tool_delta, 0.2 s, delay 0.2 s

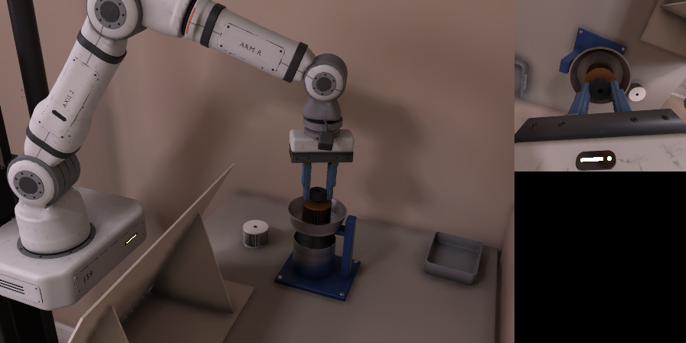R 118 473 868, 0 100 1, -100 0 -4, 32. Base. Camera 1499, 0 44 90, 100 -1 0

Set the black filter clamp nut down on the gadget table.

R500500497501501398468 B500500500
